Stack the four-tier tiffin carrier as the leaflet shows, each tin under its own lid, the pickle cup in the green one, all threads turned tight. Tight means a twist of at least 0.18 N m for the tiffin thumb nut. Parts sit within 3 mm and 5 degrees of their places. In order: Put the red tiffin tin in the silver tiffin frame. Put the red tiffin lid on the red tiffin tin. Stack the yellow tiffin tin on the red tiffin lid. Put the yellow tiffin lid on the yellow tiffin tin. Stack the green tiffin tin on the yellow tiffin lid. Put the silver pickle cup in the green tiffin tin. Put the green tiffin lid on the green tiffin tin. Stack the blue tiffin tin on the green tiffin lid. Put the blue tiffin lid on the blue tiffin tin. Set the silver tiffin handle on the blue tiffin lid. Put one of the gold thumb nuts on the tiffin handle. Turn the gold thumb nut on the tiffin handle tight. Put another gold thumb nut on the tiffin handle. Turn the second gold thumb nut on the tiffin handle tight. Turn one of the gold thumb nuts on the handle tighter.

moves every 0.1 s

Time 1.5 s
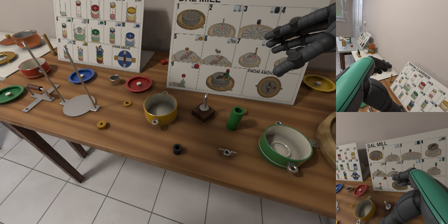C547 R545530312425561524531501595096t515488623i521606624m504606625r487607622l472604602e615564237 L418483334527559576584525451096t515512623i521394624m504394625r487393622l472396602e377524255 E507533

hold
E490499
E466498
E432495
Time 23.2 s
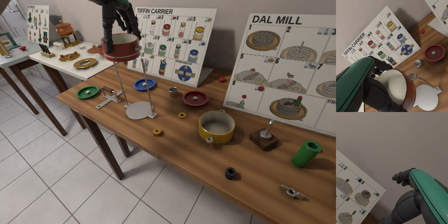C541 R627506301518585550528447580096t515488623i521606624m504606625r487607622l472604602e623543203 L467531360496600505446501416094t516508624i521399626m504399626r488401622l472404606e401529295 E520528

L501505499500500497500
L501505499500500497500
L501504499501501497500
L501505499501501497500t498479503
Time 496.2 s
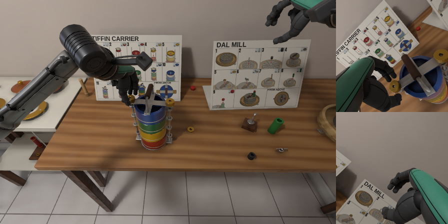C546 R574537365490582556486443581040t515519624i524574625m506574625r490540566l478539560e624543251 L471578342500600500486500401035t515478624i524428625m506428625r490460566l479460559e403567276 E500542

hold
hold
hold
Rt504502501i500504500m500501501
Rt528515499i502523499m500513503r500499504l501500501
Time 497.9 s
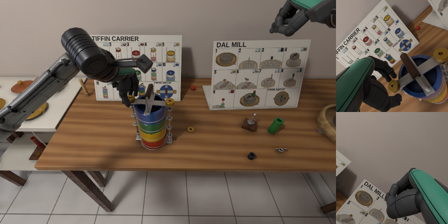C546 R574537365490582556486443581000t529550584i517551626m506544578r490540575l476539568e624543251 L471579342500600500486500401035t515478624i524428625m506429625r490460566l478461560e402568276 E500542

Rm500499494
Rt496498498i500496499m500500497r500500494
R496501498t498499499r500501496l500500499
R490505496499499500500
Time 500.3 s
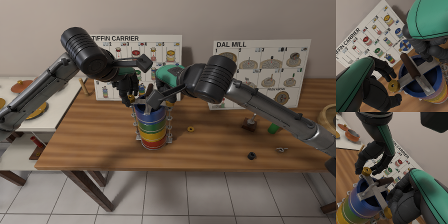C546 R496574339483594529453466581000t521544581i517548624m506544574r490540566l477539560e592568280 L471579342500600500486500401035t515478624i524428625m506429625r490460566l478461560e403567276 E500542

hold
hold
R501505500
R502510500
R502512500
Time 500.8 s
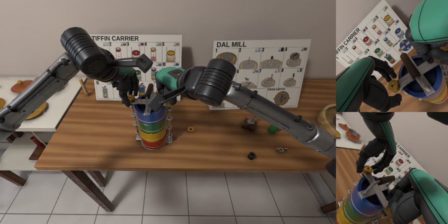C546 R497576339483594529453466581000t521544581i517548624m506544574r490540566l477539560e593569279 L471579342500600500486500401035t515478624i524428625m506429625r490460566l478461560e403567276 E500542

R501510500
R500506500
hold
hold
hold
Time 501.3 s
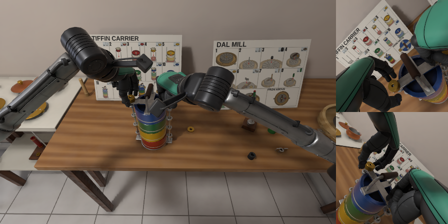C546 R497579339483594529453466581000t521544581i517548624m506544574r490540566l477539560e593570278 L471579342500600500486500401035t515478624i524428625m506429625r490460566l478461560e403567276 E500542

R500501500
R500504500
R500506500
R500508499
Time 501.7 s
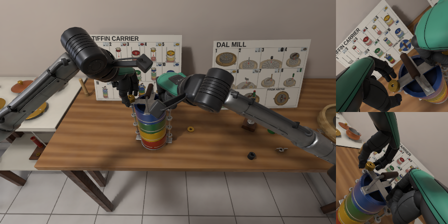C546 R497579339482594530453465581000t521544581i517548625m506544574r490540566l477539560e593570277 L471579342500600500486501401035t515478624i524428625m506429625r490460566l478461560e402567276 E500542

R500509500
R500510500
hold
R500511501
hold
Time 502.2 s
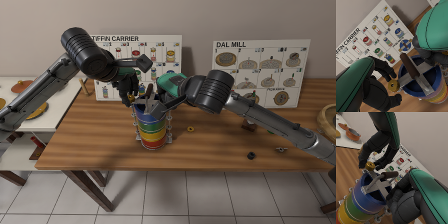C546 R497579339482593531453464581000t521544581i517549625m506544574r490540566l477539560e593570277 L471579342500600500486501401035t515478624i524428625m506429625r490460566l478461560e402568276 E500542

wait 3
Lt500496500i500504500m500505500
hold
Ri500498499 Lt500496500i500504500m500505500
Lt500497500i500504500m500499499
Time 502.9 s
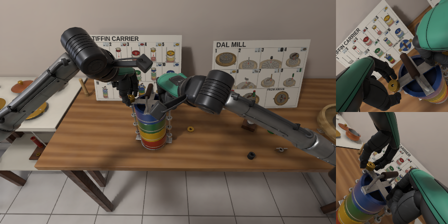C546 R497579339482593531453464581000t521544581i517548625m506544574r490540566l477539560e594570277 L471578342500600501486501401028t515474624i524432625m506431626r490460566l478461560e402568276 E500542

Lt500497500i500504500m500499499
Ri501497499 Lt500497500i500504500m500499500
Ri501496499 Lt500497500i500499500
Ri500498499 Lt500497500
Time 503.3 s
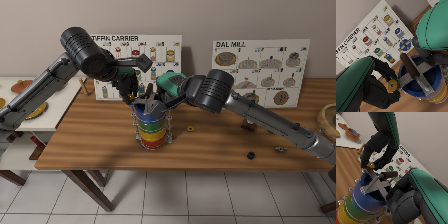C546 R497579339482593531453464581000t521544581i517548625m506544574r490540566l477539560e594570277 L471578342500600501486501401024t515471624i524434626m506430625r490460566l478461560e402568276 E500542

Ri500497499 Lt500497500
Ri500499500 Lt500497500
Ri500499500 Lt500499500
Lt500492497i499505499m500506498r500500498l501500499
Lt502481493i499511497m500511496r500500497l501500497
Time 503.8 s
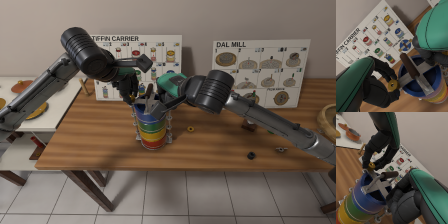C546 R497579339482593531453464581000t521544581i517548625m506544574r490540566l477539560e593571277 L471578342500600501486501401021t515468624i524433625m506431625r490460566l479461559e402568276 E500542

Lt503473489i498515496m500515495r500500497
Li498513496r500500497l501500497
Li498513496r500500497
Lm499513495r500500497l500500498
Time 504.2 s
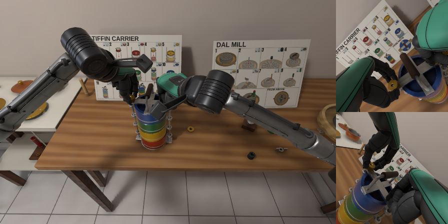C546 R497579339482593531453464581000t521544581i517548625m506544574r490540566l477539560e594571277 L471579342500600501486501401018t515467624i524435625m506432625r490460561l479461555e402568276 E500542

Lr500500497l500500498
Ll500500498
Lr500499497l500499498
hold
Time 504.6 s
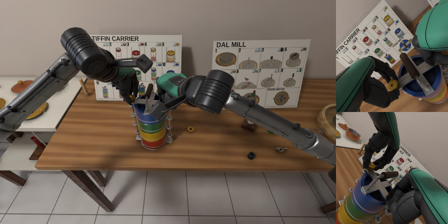C546 R497579339482593531453464581000t521544581i517548625m506544574r490540566l477539560e594571277 L471579342500600501486501401018t515467624i524435625m506432625r490460558l479460553e402568276 E500542

L499500503
Lr499499499l500499499
L499500503
hold
R499511501 Lr500499499l500499499
L499500503500501500500
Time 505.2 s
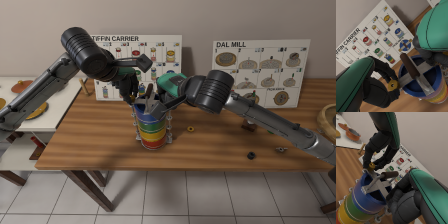C546 R497579339482593531453464581000t521544581i517548625m506544574r490540566l477539560e593571277 L471579342500600500486500401018t515467624i524436625m506433625r490458557l478458551e402568276 E500542

L499500503500504500500
L499500503500508500500
L499500503500511500500
L499500503500512500500
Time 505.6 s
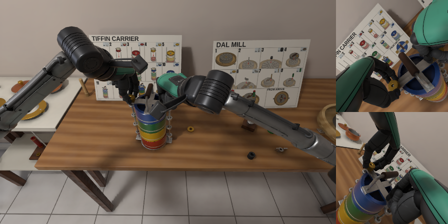C546 R497579339482593531453464581000t521544581i517548625m506544574r490540566l477539560e593571277 L471579342500600500478500403018t517467624i524436625m505434625r490458556l478458551e401567275 E500542

L499500502500512500500
L500500502500511500500t500473489m500510496r500499500
L500500502500511500500
L500500502500512500500t498473489
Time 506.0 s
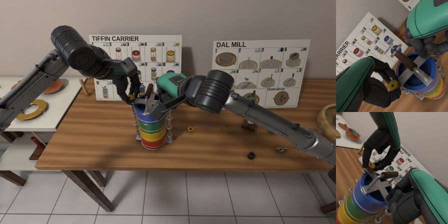C546 R497579339482593531453464581000t521544581i517548625m506544574r490540566l477539560e593571277 L470578342500600500460500408017t519467624i524436625m505434625r490457556l478458551e399566274 E500542

L500500502500512500500
L500501502500512500500
L500501502500511499500
L500500502500511499500
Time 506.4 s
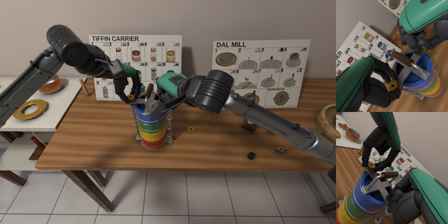C546 R497579339482593531453464581000t521544581i517548625m506544574r490540566l477539560e593571277 L470579343500600500445500416017t518467624i524436625m505434625r490457556l478458551e398566273 E500542

L500500502500512500500t497473489m501510496
L500501502500512500500
L501501502500509500500t495474489
L501500502500506500500
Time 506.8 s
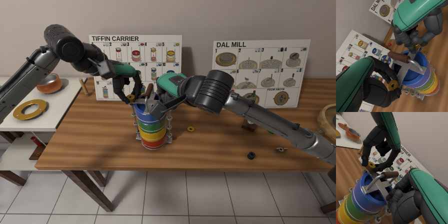C546 R497579339482593531453464581000t521544581i517548625m506544574r490540566l477539560e593571277 L470578343500600500433500426017t519467624i523436625m506434625r490457556l478458551e398566273 E500542

L501500502500504500500
L501501502500504500500
L500501502500504500500t494474489
L500500502499504500500
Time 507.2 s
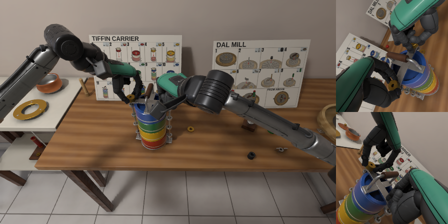C546 R497579339482593531453464581000t521544581i517548625m506544574r490540566l477539560e593571277 L470578343500600501429500430017t519467624i523436625m506434625r490457556l478458551e398565273 E500542

hold
hold
Lt493474488
Lt496480492i499509497m500508497
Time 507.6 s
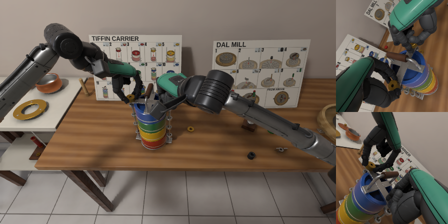C546 R497579339482593531453464581000t521544581i517548625m506544574r490540566l477539560e593571277 L470578343500600500428500431017t518467624i523436625m506434625r490457556l478458551e398565274 E500542

Lt498493498i500503499m500503499
Lt501500500i500499500m500499500
Lt500501500i500499500
Lt500501500i500498500m500498500
Lt499501500i500497500m500498500
Ri500499499 L500501501t499507500i500494500m500495500r500501501l500501501
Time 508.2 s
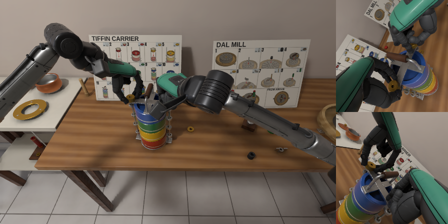C546 R497579339482593531453464581000t521544581i517548625m506544574r490540566l477539560e593571277 L470578343500600500428500431023t519470624i524433625m506431625r490457556l478458551e398565274 E500542

Lt497510500r500502504l500500503
Ri500501500 Lt497508500m500498500r500501503l500501504
Lt498503500r500501506l501502506
Ri500502500 Lt499500500r500501505
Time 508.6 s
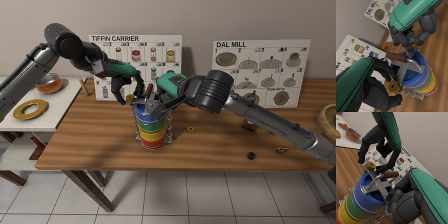C546 R497579339482593531453464581000t521544580i517547624m506544574r490540566l477539560e593571277 L470578343500600500428500431036t516479624i524428625m506428625r490459561l478459556e398565274 E500542

R500511500i500503501 Lm501500500r500501505l500500502
Lr500500502l500500501
Ri499504501 L500501502500496500500r500500502l500500501
L499501502500492500500
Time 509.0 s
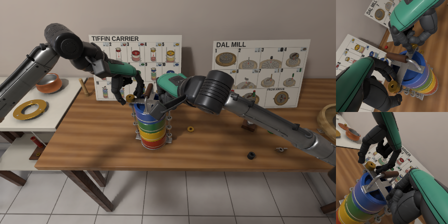C546 R497579339482593531453464581000t521544581i517549625m506544574r490540566l477539560e593571277 L470578343500600500429500429036t516479624i524428625m507428625r490460565l478460558e398565274 E500542

R500511501i499504501 L500501501500487500500
L500500501500483500500l501501501
Ri499505501 L500500501500481499500
L500501502500480500500
